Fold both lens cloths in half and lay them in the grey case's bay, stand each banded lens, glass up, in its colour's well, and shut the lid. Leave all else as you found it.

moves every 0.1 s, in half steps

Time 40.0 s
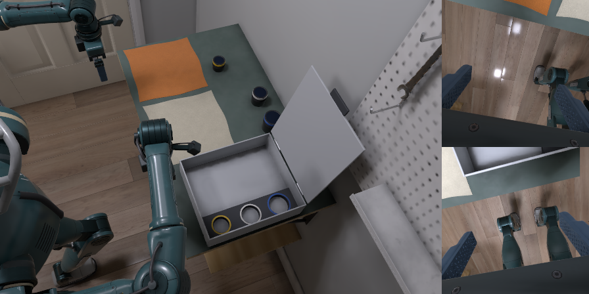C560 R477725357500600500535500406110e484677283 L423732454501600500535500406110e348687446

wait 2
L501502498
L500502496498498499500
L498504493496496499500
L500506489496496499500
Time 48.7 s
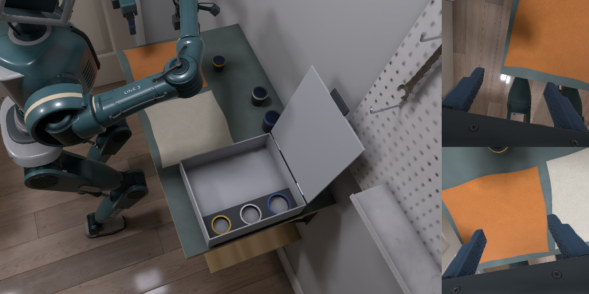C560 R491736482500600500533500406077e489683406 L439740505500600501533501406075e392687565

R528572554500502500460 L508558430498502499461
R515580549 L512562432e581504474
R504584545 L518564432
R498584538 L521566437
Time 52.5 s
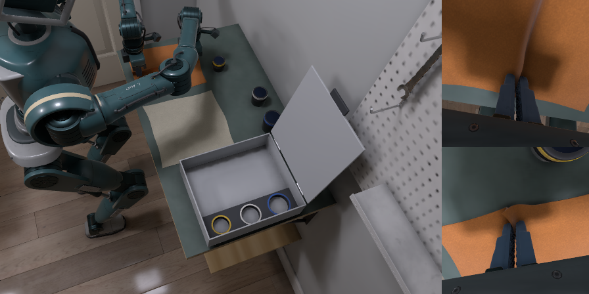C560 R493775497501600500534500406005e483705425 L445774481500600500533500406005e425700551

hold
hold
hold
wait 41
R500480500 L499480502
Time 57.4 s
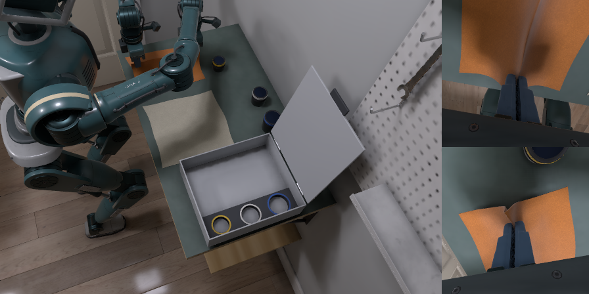C560 R493760497501600500534500406003e484699423 L446759481500600501533500406003e424694552

R519406484 L522406483499498502500e505440487
R521400480499498502500 L526402478e511442478
R523404479 L527404474500498500500e514450475
R532414474 L533412470e519454469
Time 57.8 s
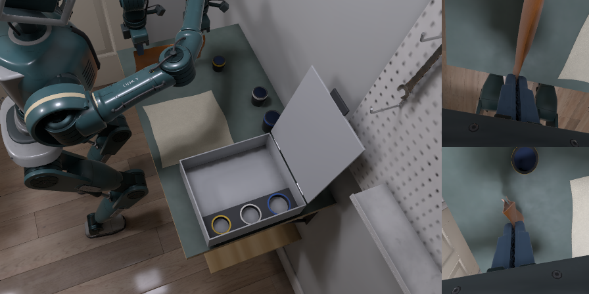C560 R498739493500600500534500406003e485689420 L451738476500600500534500406003e426682547

R539426468500498500500 L542426465500498500500
R547444463 L548444461
R550462460 L549462457
R555476453 L555476453
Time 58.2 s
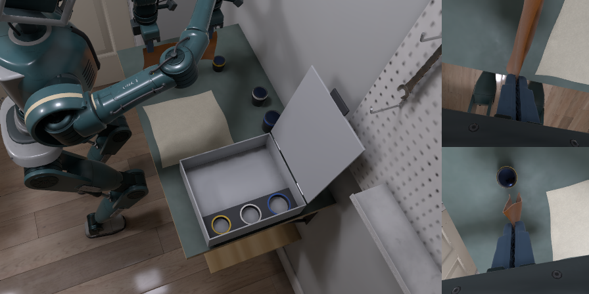C560 R509728484500600500535500406003e486683414 L461727467500600500535500406003e433675538

R559484450 L560486451
R557492454 L558492452
R548498461 L549498459
R527500476 L528500479
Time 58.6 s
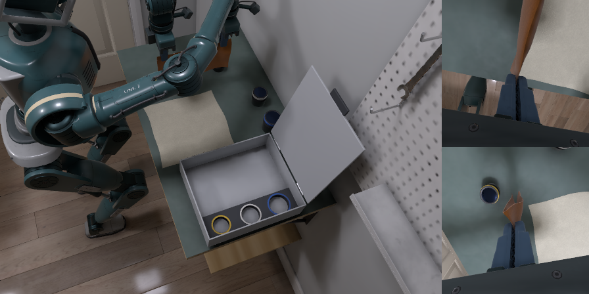C560 R519727475500600500535500406003e489683408 L472725457499600500535501406003e441675526

L509502493
hold
hold
hold
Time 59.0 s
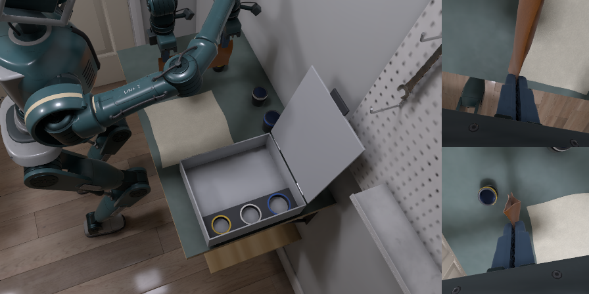C560 R520727474500600500535500406003e489683407 L473725457500600500535500406003e442675525

B500499500
B500496500
B500492500
B500487500
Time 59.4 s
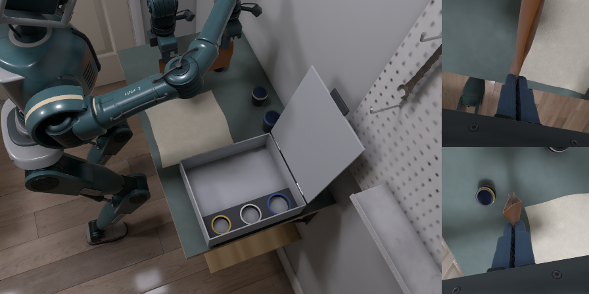C560 R520727472500600500535500406003e490683406 L474725455500600500535500406003e442675524

B500483500
B500480500
B500477500
B500474500
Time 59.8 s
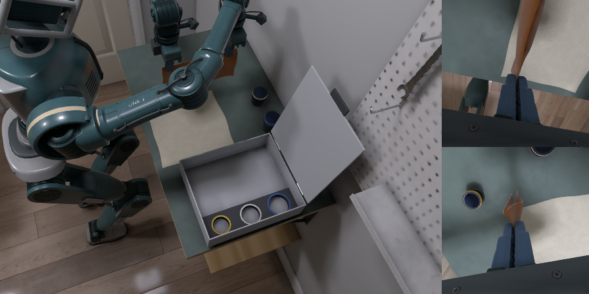C560 R524727464500600500535500406003e493683398 L477725447500600500535500406003e445675516

B500470501
B500468501
B500466500
B500465500
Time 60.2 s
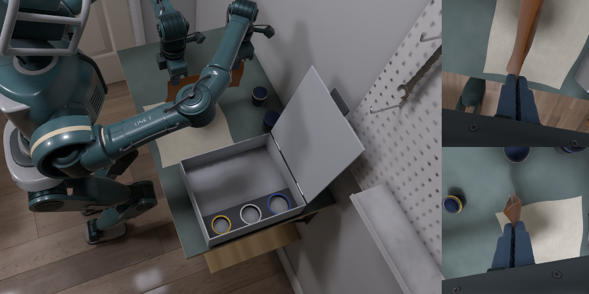C560 R528727451500600500535500406003e497683385 L482725433500600500535500406003e450675503

B500463500
B500462500
B500462500
B500461501
